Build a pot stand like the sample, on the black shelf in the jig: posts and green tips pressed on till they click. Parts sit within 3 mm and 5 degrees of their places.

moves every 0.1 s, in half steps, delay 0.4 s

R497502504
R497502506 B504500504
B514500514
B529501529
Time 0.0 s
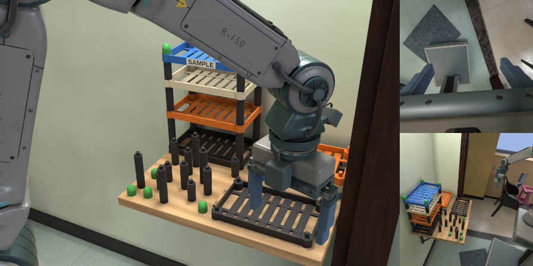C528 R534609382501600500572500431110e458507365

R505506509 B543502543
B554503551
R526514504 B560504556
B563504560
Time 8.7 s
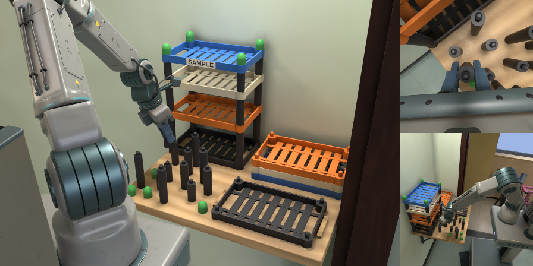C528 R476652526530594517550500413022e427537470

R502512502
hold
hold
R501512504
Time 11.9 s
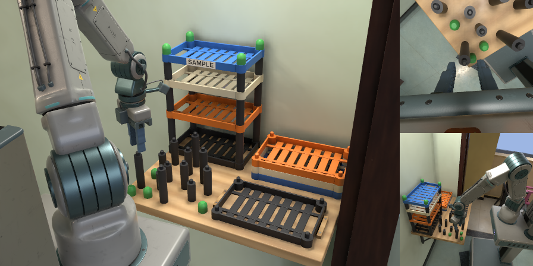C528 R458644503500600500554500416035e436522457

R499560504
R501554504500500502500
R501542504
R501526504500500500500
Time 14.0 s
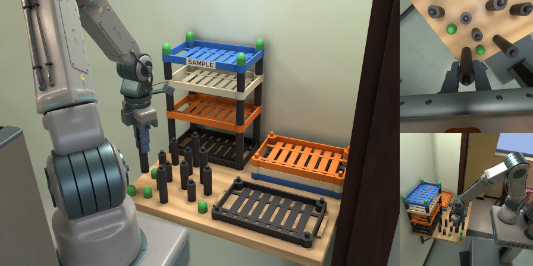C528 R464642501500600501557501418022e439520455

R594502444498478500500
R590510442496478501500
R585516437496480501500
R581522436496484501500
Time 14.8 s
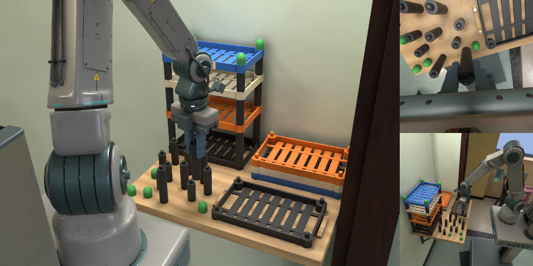C528 R499638479500600501578501437022e459514447

R511518494
R506508499500500500500
hold
hold
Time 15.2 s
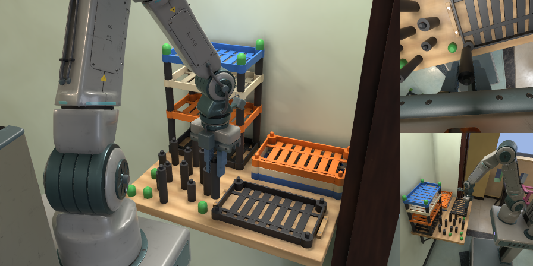C528 R510645469500600500579500439022e469517450

R501510504
R499520504
R500526502
R502524502
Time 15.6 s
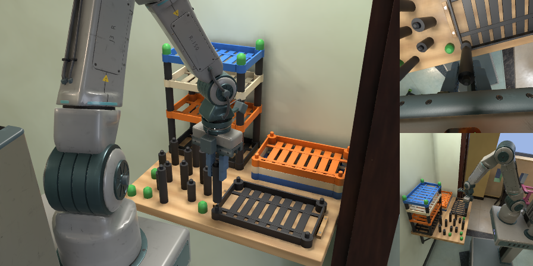C528 R510646468500600500579500439022e470517451

R504524503
R504526503
R504526503
R502524502
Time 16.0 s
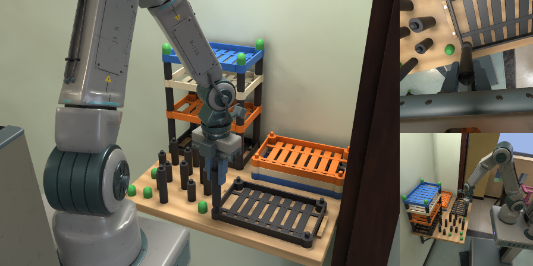C528 R509650469500600500579500439022e471518453

R502526502
R501530504
R502532502
R502528502
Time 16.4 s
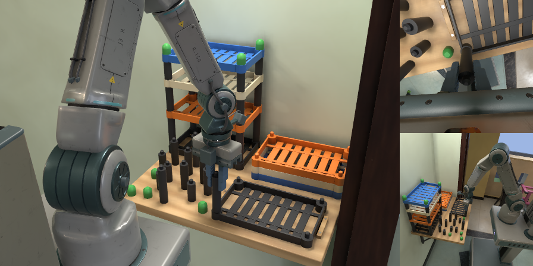C528 R510653469500600500579500439022e474521456

R502512502
R502496502
R502492502
hold
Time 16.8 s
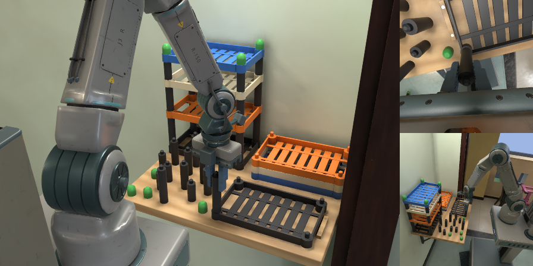C528 R510654469500600501579500439022e475521456

hold
hold
R502506502
R504510503500500498513
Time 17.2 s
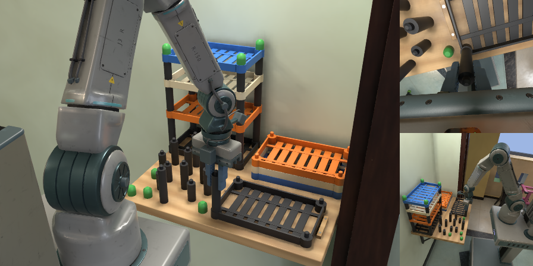C528 R509653469499600500579501439022e474520455

R504508503
hold
hold
R501500504
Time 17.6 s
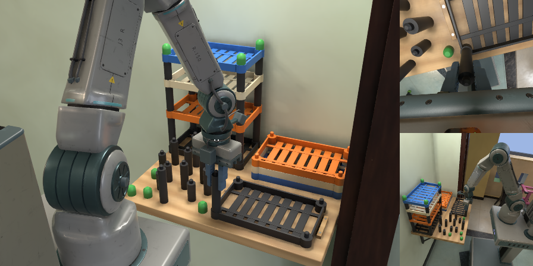C528 R509653469500600500579500439022e474520455

R501486504
R504470503
R502452502
R499440504
R488444510
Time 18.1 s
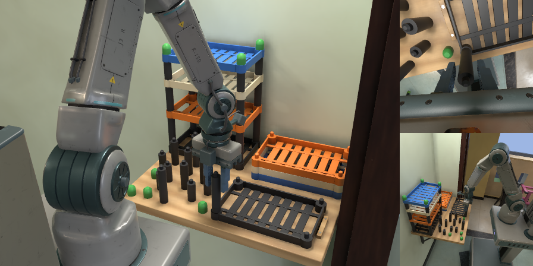C528 R510654469500600500579500439035e474521455

R473460516498500500500
R449480530
R425496541
R411510549e446480457
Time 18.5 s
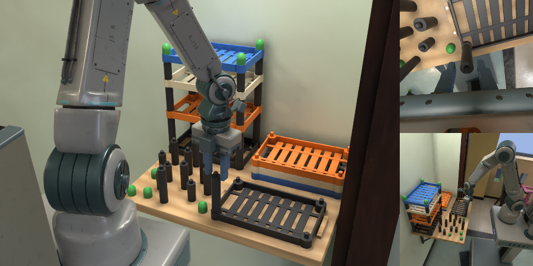C528 R509644469500600501579500439035e469515449

R409518550
R413524551
R424524547
R446524534
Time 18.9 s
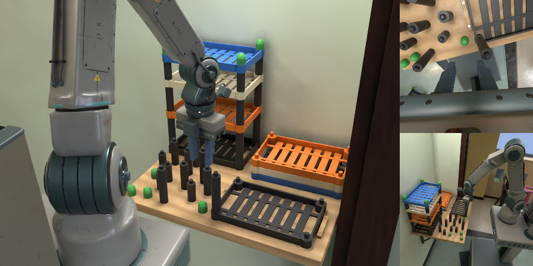C528 R498638474500600500579500439035e461512444

R468522523
R486514512
hold
R501502504
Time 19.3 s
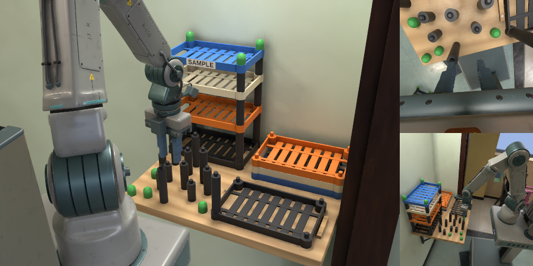C528 R479642484500600500579500439035e451515448

hold
R503506505
R504520503
R504536503
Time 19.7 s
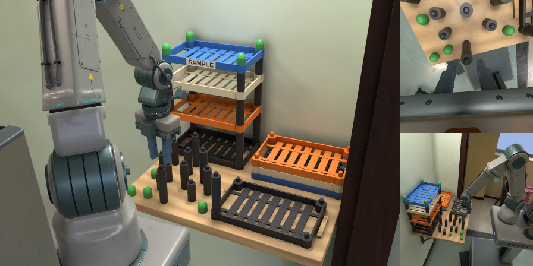C528 R474644486500600500579500439035e449516450

R504552503
R502560502
R502554502
R502542502
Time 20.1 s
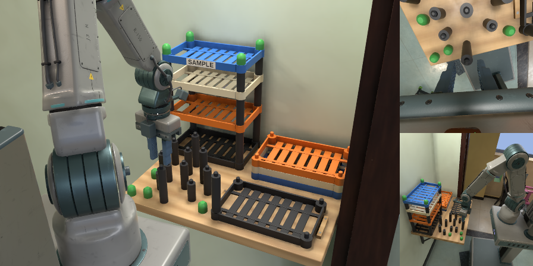C528 R474645486500600500579500439035e449517452

R502524502
R502512502
hold
hold
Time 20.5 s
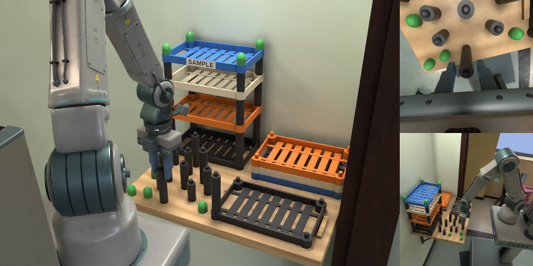C528 R475656486500600500579500439035e452522460

R501502504500498500465
hold
R501504504500500500500
hold
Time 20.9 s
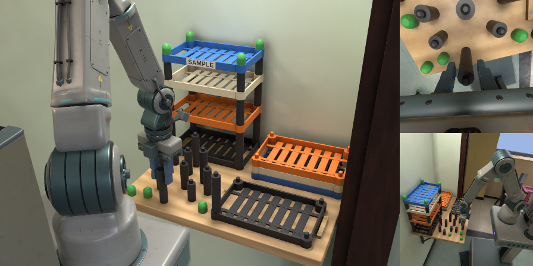C528 R475659486500600500579500439035e454524462

R502500502
R502488502
R502472502
R506450501
R512430500
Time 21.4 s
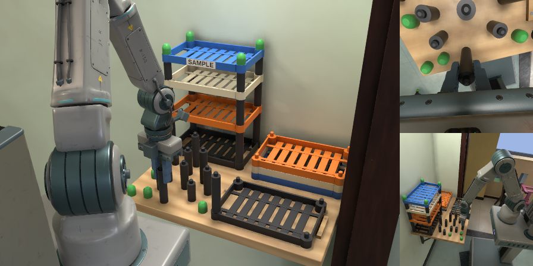C528 R475659486500600500580500440022e454524463

R523414494
R536410488
R552416482
R567424476498500498500
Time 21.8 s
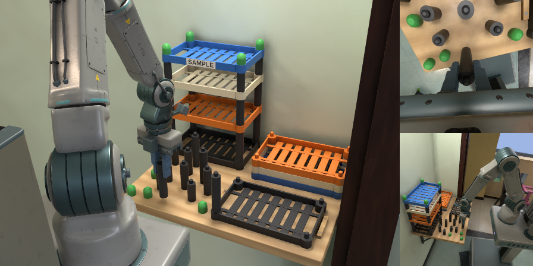C528 R475653486500600500580500440022e452520457

R580438470
R587452463
R591466460
R596478459
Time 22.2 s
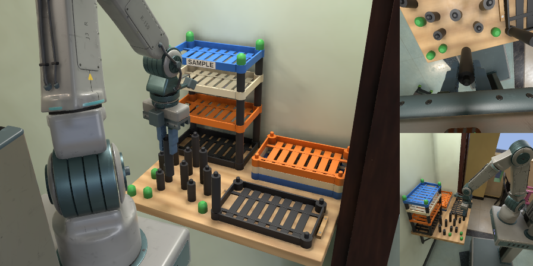C528 R482634483499600501580501440022e452511441

R598492457
R598502455e520490461
R598510455
R596518455
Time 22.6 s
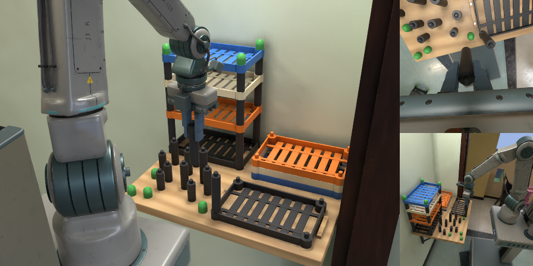C528 R499622475500600500580500440022e458507431

R596526455500500500500
R594532454
R592538456
R590542456
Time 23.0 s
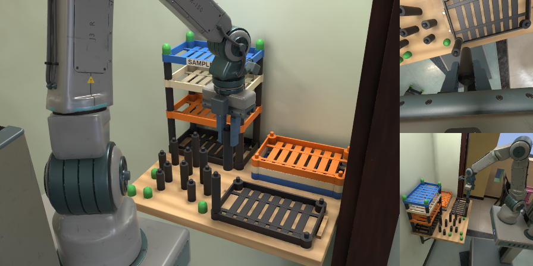C528 R521622463500600500580500440022e466510438

R586550457
R584554459e563520496
R573558463
R560556469
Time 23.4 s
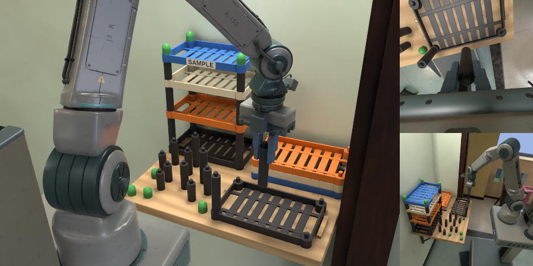C528 R538628455500600500580500440022e476515444

R540546480
R522534489
R511520498
hold
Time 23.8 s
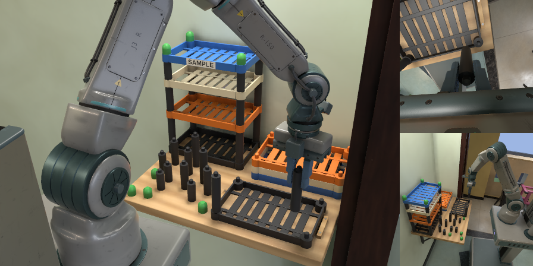C528 R556640445500600500580500440022e496526451

hold
hold
hold
hold
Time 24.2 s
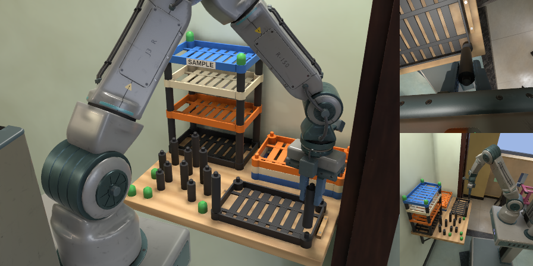C528 R561646443500600500580500440022e500529451

R502502500
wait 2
R504500501
hold
R504504501
R502512498
R501518496
R501522496
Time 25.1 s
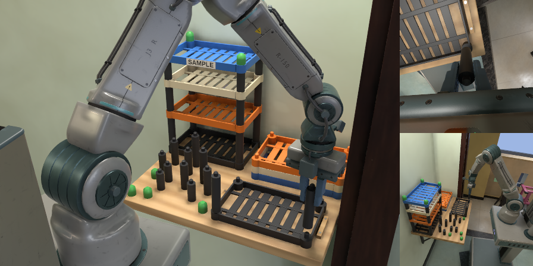C528 R561646442500600500580500440022e500528451

R502526500498500500500
R502526502
R504524503
R502526500
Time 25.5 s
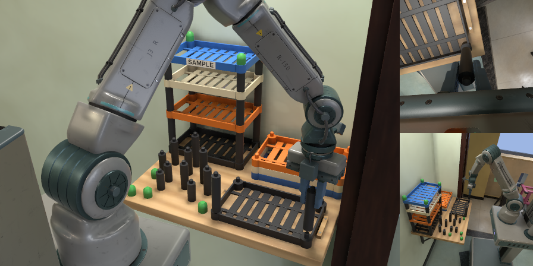C528 R561648442500600500580500440022e501529451

R502526502
R502526502
R504530503
hold
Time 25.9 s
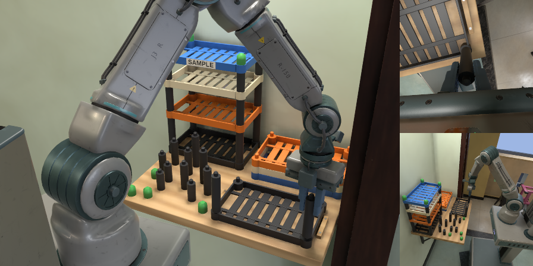C528 R560652441501600499580499440022e504532452

R504528503
R504512503
R504498503
R504494503
